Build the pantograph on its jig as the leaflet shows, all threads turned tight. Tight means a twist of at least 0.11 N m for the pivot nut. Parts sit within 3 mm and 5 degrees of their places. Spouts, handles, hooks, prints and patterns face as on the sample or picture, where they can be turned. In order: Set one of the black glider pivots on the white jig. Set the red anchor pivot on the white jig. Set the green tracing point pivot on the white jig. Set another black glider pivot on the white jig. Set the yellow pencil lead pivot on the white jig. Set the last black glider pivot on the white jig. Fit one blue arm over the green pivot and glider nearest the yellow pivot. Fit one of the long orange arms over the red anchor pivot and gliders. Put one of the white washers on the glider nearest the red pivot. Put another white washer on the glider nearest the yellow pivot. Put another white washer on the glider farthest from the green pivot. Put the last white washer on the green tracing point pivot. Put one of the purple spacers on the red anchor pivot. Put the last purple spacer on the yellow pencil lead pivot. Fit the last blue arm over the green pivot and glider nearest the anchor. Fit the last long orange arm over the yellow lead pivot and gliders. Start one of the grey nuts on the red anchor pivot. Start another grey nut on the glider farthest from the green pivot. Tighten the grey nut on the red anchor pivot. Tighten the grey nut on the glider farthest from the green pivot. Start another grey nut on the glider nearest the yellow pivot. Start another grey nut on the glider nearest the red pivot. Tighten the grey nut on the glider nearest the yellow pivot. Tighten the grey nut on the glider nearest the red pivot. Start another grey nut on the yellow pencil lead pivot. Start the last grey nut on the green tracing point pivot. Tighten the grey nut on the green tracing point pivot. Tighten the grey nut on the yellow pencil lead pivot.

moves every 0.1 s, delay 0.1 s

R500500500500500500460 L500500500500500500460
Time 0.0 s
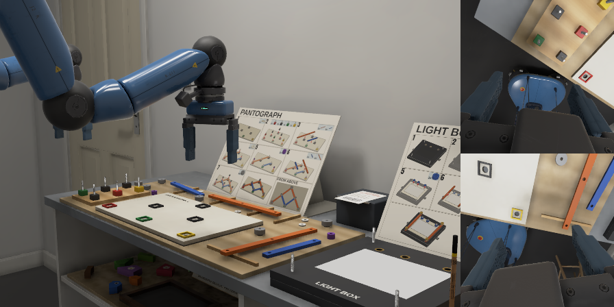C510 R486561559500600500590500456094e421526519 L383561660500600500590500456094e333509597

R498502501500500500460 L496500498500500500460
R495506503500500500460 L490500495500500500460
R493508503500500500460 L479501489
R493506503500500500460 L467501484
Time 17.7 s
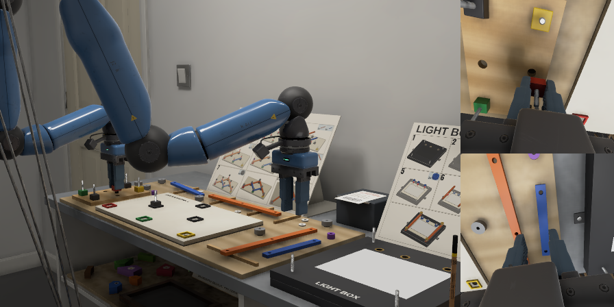C510 R531588549500600500565500424032e455550536 L412598660500600500564500423021e351555611

L502497454
L502498454
L502501460
L502504469
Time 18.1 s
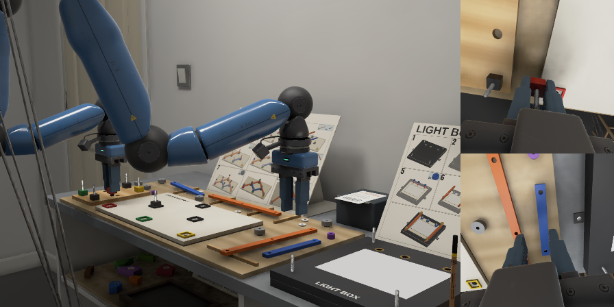C510 R531588548500600500565500424032e455550536 L413596641500600501564501423021e342554608

L502506481
L501507491
L500505497
hold
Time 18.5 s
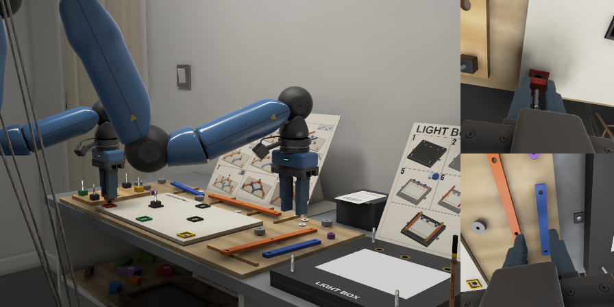C510 R531588549500600500565500424032e455550536 L413599632500600500564500423021e338554608

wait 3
L500500500
L500502499
L500504499
L500505500
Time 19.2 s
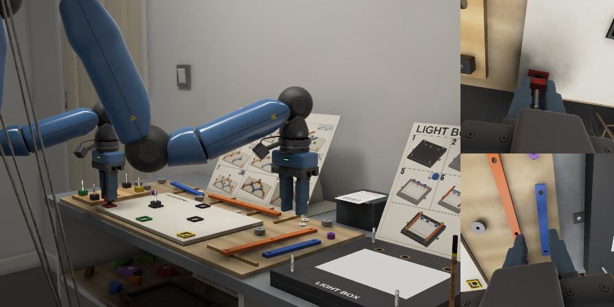C510 R531588549500600500565500424032e455550536 L413600631500600500564500423021e338554608

L500504500
L500504500
L500504500
L500504500
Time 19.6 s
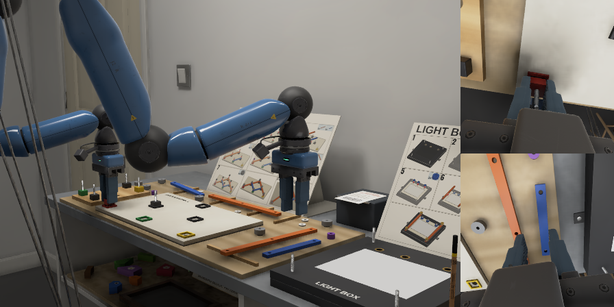C510 R531588549500600500565500424032e455550536 L413602631500600500564500423021e338554608

L500503500
hold
hold
hold
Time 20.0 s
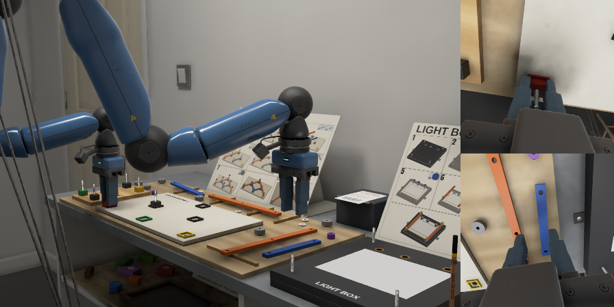C510 R531588549500600500565500424032e455550536 L413603631500600500564500423021e337554608

L500500500500500500511
hold
hold
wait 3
L500496500
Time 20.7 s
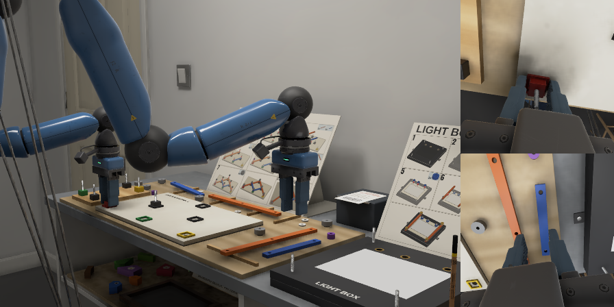C510 R531588549500600500565500424032e455550536 L413603631500600500564500423032e337554608

L500490500
L500480500
L500470500
L497469502
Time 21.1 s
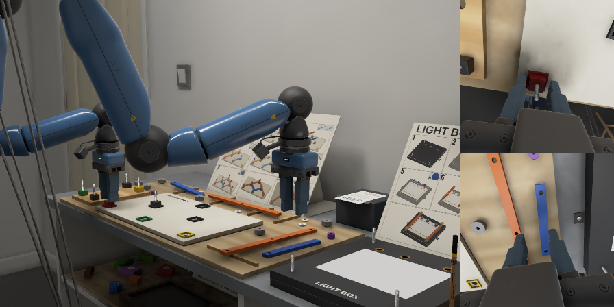C510 R531588549500600500565500424032e455550536 L413598631500600500564500423032e338554609

L493476507500500499500
L486486517
L477495528
L471501535500500501500
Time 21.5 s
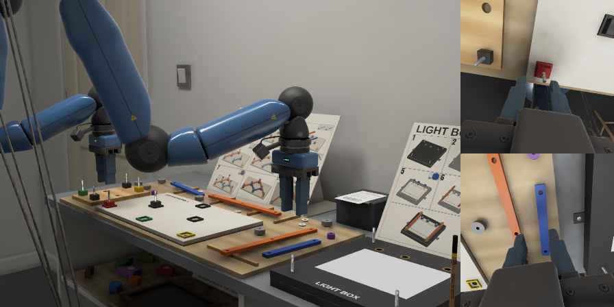C510 R531588549500600500565500424032e455550536 L410588635501600500564499423032e339554607

L468503538
L468503538
L468504538501500501500
L470504536
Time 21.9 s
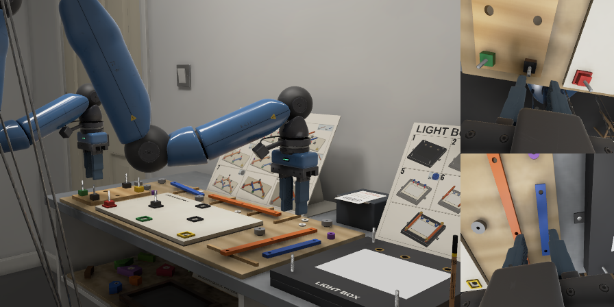C510 R531588549500600500565500424032e455550536 L398589652501600499564499423032e340553601

L474505531
L481505523
L488506515
L495505507
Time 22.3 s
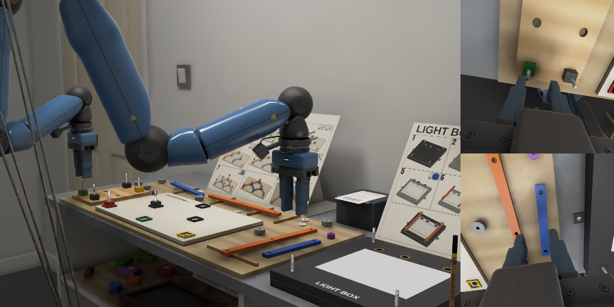C510 R531588549500600500565500424032e455550536 L387591665501600500564499423032e346554600

L498502502
hold
L500500500
hold
L500503501
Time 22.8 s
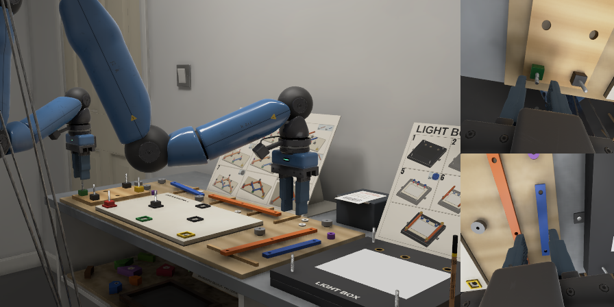C510 R531588549500600500565500424032e455550536 L386592667500600500564500423032e347554600

L500509501
L500516500
L500521500
L500521500
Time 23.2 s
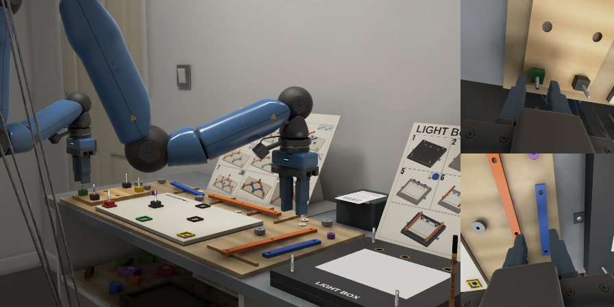C510 R531588549500600500565500424032e455550536 L386596667500600500564500423032e346554600

L500515499
L500508499
L500503500
L500501500
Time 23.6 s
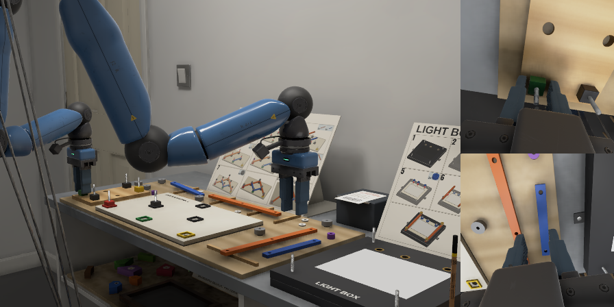C510 R531588549500600500565500424032e455550536 L386603667500600500564500423032e345554599

hold
L500500500500500500468
hold
hold
hold
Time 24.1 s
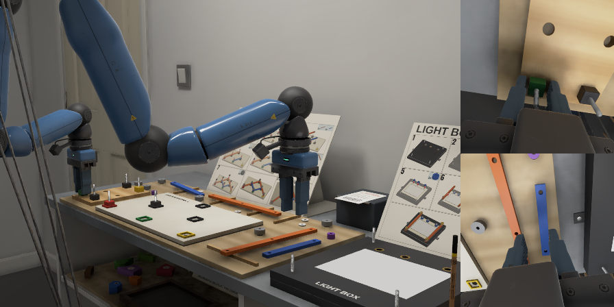C510 R531588549500600500565500424032e455550536 L386603667500600500564500423032e345554599

hold
hold
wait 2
L500493500
L500484500
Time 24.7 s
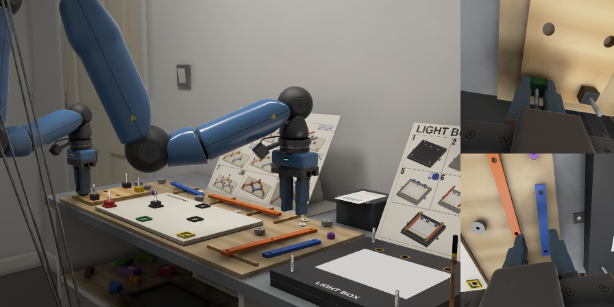C510 R531588549500600500565500424032e455550536 L386603667500600500564500423021e345554599

L501473499
L504466495
L512470485501500500500
L521480475501500499500
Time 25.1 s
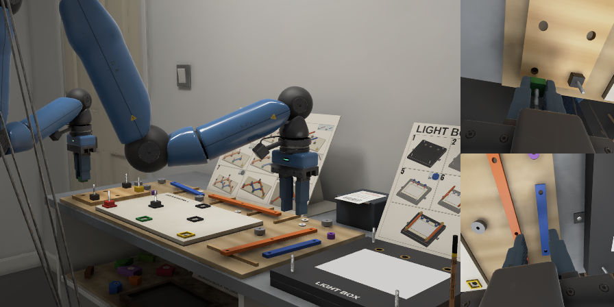C510 R531588549500600500565500424032e455550536 L387591666500600501564501423021e346554600

L528490467
L533497462
L534500460499500499500
L534501460
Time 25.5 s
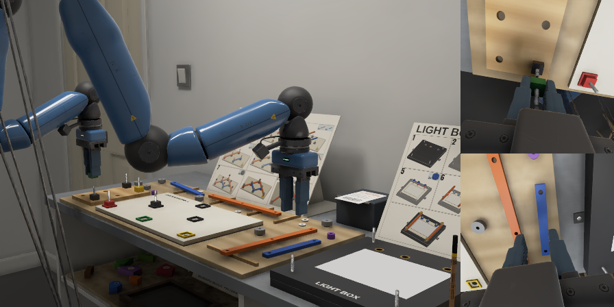C510 R531588548500600500565500424032e455550536 L399587650501600502564501423021e340553601

L535501460
L535501460499500498500
L535501460
L535501460
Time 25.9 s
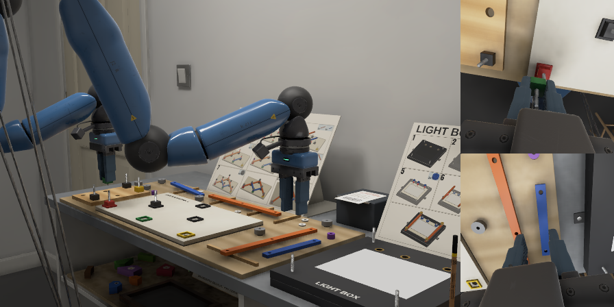C510 R531588549500600500565500424032e455550536 L414587632502600502564500423021e340554608

L535500460499500499500
L535500460498500498500
L535501460
L534502460
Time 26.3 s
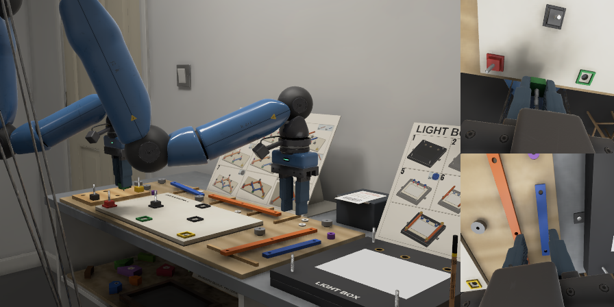C510 R531588549500600500565500424032e455550536 L426587617503600501564499423021e349555613

L533505463499500502500
L529510467499500504500
L520519477
L511526488
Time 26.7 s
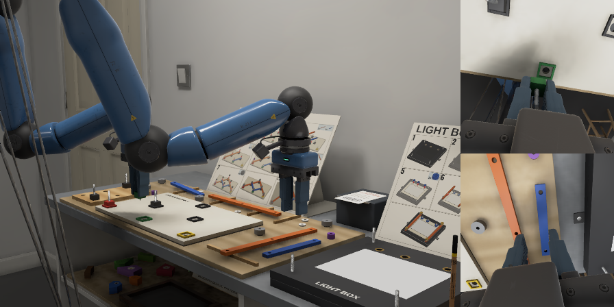C510 R531588548500600500565500424032e455550536 L441590599500600500564500423021e364555612

L504523496
L500515499
L499507500500500500500
hold
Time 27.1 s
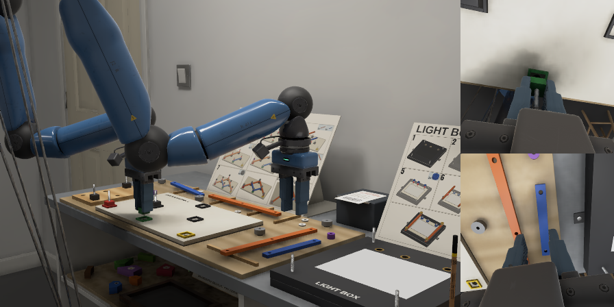C510 R531588549500600500565500424032e455550536 L442599597500600500564500423021e365555611

hold
hold
hold
hold
L499501500
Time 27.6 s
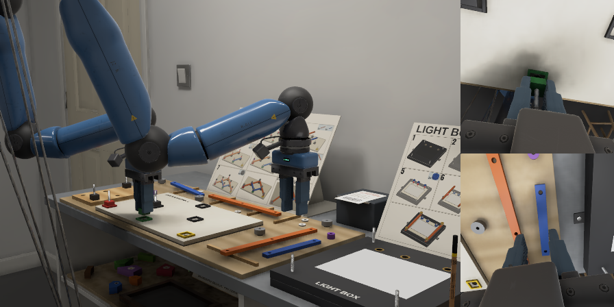C510 R531588548500600500565500424032e455550536 L442599597500600500564500423021e365555611

L500503500
L500504500
L500504500
L500505500
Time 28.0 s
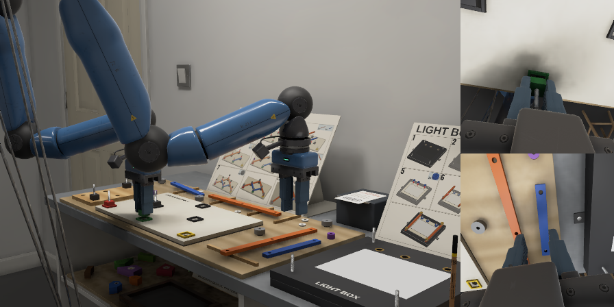C510 R531588549500600500565500424032e455550536 L442600597500600500564500423021e365555611

L500504500
L499504500
L499504500
L500504500
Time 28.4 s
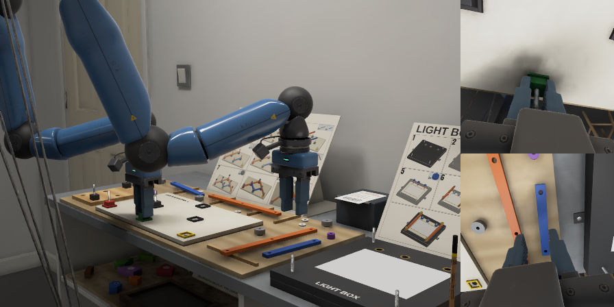C510 R531588549500600500565500424032e455550536 L442602597500600500564500423021e364555611

hold
hold
L500500500
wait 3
L500500500500500500511
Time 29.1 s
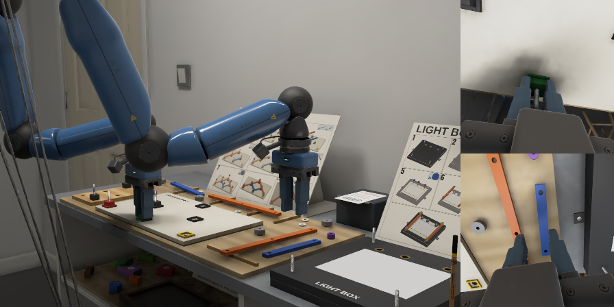C510 R531588549500600500565500424032e455550536 L442603597500600500564500423021e364555612

hold
hold
hold
L500497500
L500491500
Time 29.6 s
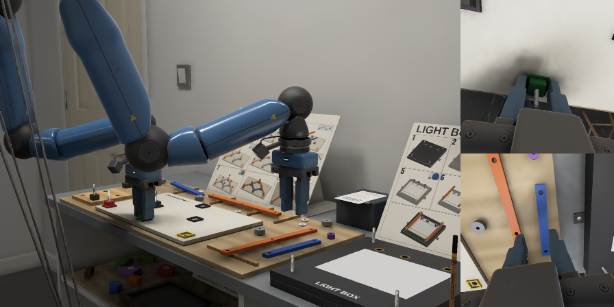C510 R531588549500600500565500424032e455550536 L442603597500600500564500423032e364555612

L499482499
L499472499
L498469503
L492477510500500499500
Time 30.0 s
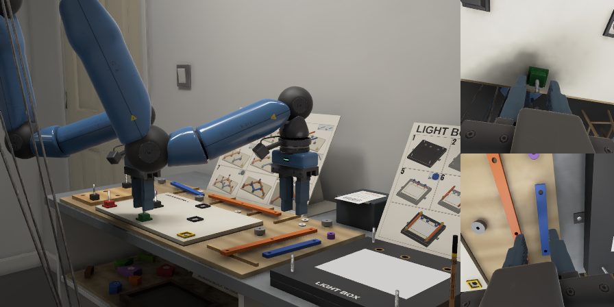C510 R531588549500600500565500424032e455550536 L442595597500600500564500423032e365555611

L483487519
L474495529500500499500
L468499537
L466501539
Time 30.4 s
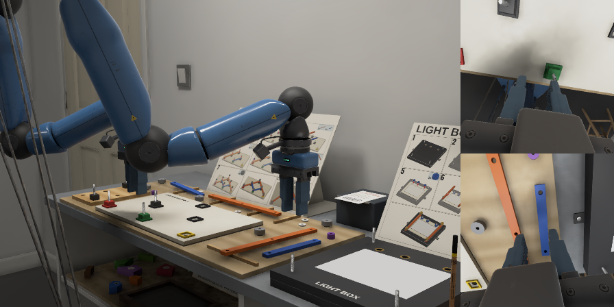C510 R531588548500600500565500424032e455550536 L436588605502600500564499423032e359555613

L466501539501500501500
L466501539
L467501539501500502500
L467502539
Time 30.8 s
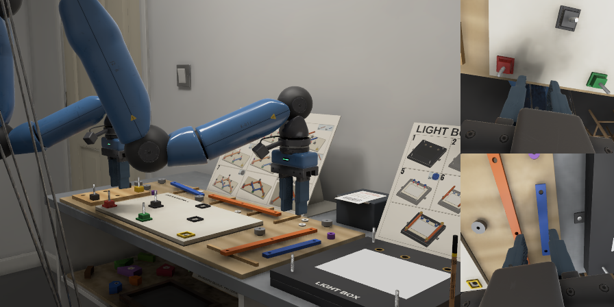C510 R531588549500600500565500424032e455550536 L421589623502600500564499423032e345555612

L466502540
L466502540
L468502537
L473503532
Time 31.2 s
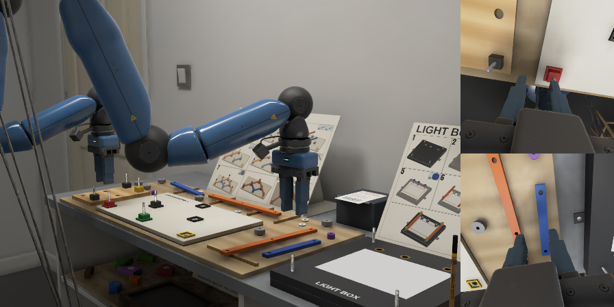C510 R531588549500600500565500424032e455550536 L407589641500600500564499423032e339554606

L479504526
L486506517
L493506509
L498504503
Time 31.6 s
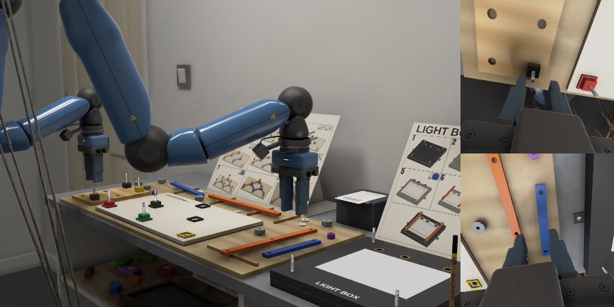C510 R531588549500600500565500424032e455550536 L398591652500600500564500423032e340553601

hold
hold
L500506500
L499512500
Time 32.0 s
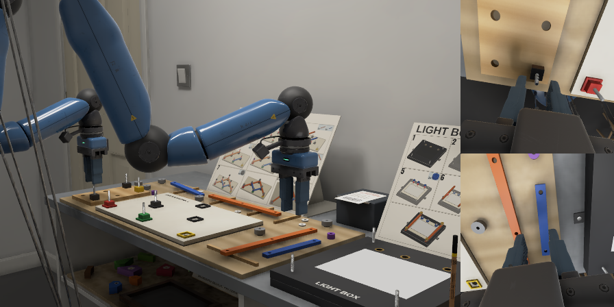C510 R531588549500600500565500424032e455550536 L398592653500600500564500423032e340553601

L499519500
L500522500
L500518500
L500511500
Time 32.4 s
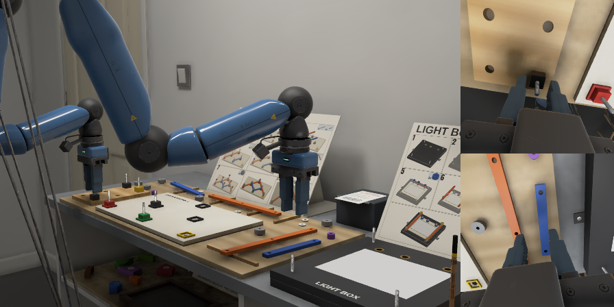C510 R531588549500600500565500424032e455550536 L398599653500600500564500423032e339553600

L500505500
L500502500
hold
hold
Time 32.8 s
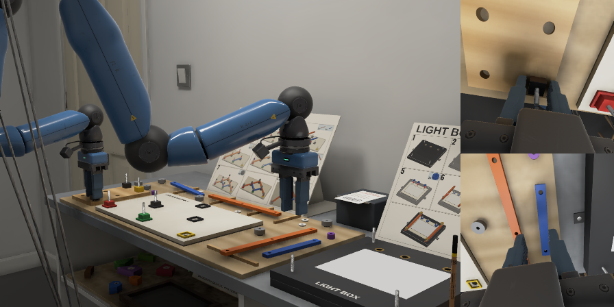C510 R531588549500600500565500424032e455550536 L398603653500600500564500423032e338553599

L500500500500500500468
hold
hold
hold
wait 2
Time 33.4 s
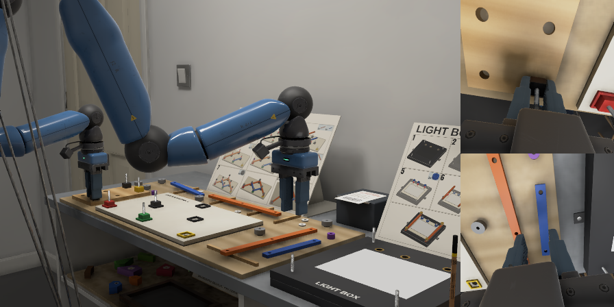C510 R531588549500600500565500424032e455550536 L398603653500600500564500423021e338553599

hold
hold
L500493500
L503486499
L513486496
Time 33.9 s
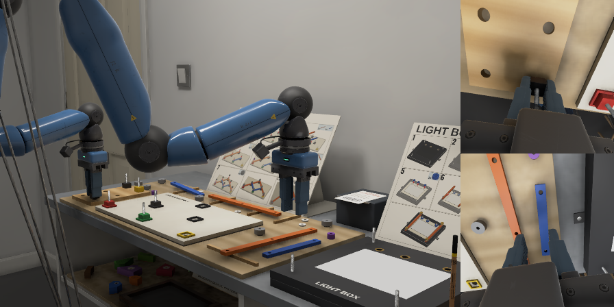C510 R531588549500600500565500424032e455550536 L398601653500600501564500423021e339553599

L526489493
L538493490
L546497487499500500500
R500500500 L550499486
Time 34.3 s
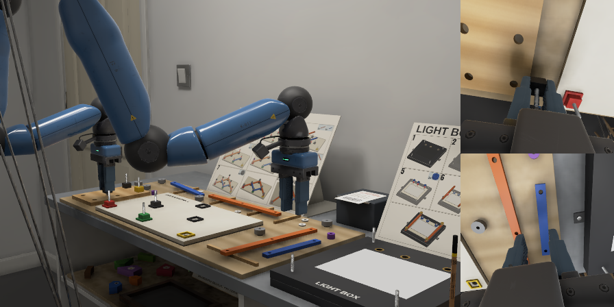C510 R531588549500600500565500424032e455550536 L411597649500600501564501423021e343554606

L550499486
L550498486
L549498486
L550498486
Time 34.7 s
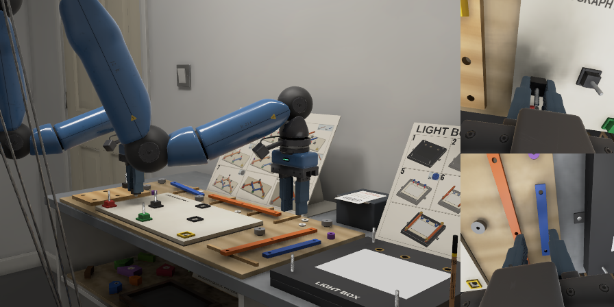C510 R531588549500600500565500424032e455550536 L432597642499600500564501423021e357555615

L550499486
L549499487
L549499487
L550498486
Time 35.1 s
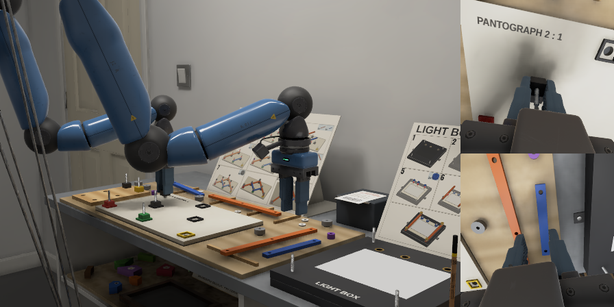C510 R531588549500600500565500424032e455550536 L454596635499600500564501423021e375553618

L548498486
L542501488
L534504490
L521506494
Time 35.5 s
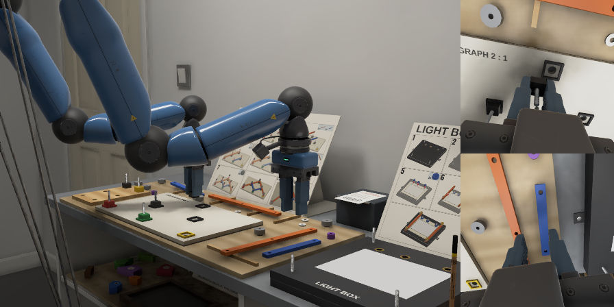C510 R531588548500600500565500424032e455550536 L474597628499600500564501423021e393546618

L510507498
L503504500
hold
L499500500
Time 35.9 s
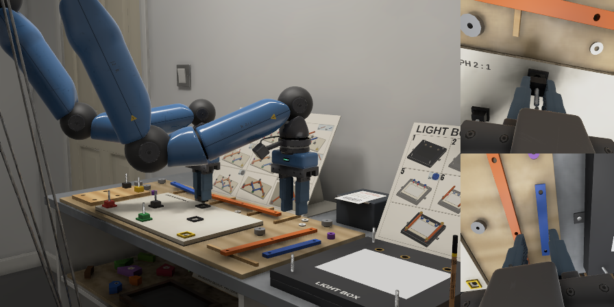C510 R531588549500600500565500424032e455550536 L478599627500600500564500423021e399544618

hold
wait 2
L500502500
L499504499
L499504499
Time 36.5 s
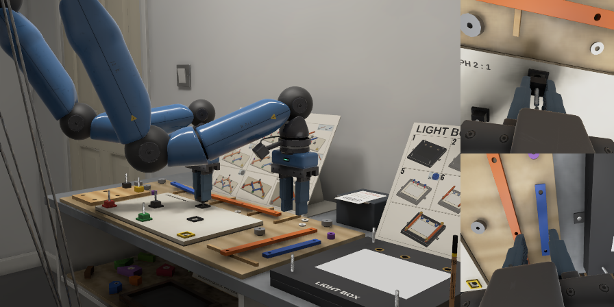C510 R531588549500600500565500424032e455550536 L478600627500600500564500423021e398544618

L500504500
L500504500
L500504500
L500505500
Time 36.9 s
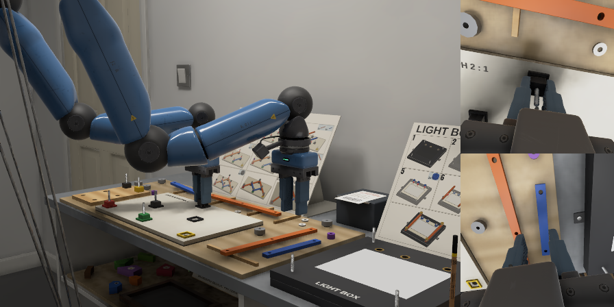C510 R531588549500600500565500424032e455550536 L478601627500600500564500423021e398544618

L500504500
hold
L499501500
hold
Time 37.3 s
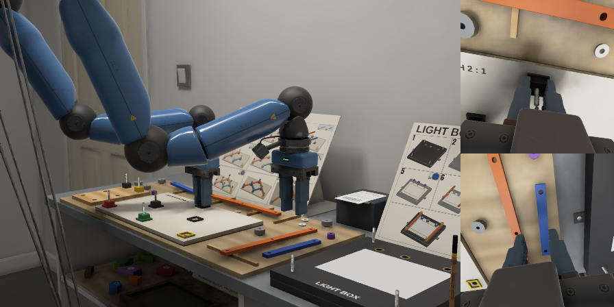C510 R531588548500600500565500424032e455550536 L478603627500600500564500423021e398544618

hold
L499501500500500500511
hold
hold
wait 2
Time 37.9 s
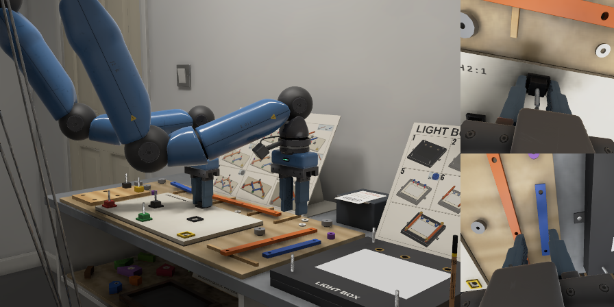C510 R531588549500600500565500424032e455550536 L478603627500600500564500423032e398544618

hold
R497500503 L500495500
R492500508 L500488500
R484500518 L500478500
R475500528 L500468500
